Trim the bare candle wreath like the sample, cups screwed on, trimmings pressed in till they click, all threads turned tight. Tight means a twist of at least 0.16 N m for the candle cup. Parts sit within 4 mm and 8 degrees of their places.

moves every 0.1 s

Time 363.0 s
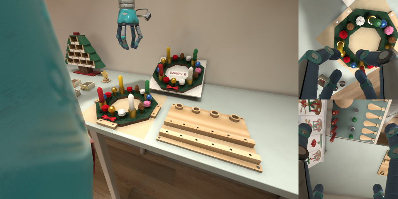C531 R629476233501600500445500584126t500427623i572500623m500572623r428500623e605443168 L483520392500600500595500469035t500524622i524500623m500476623r476500623e423461351 E557531

done
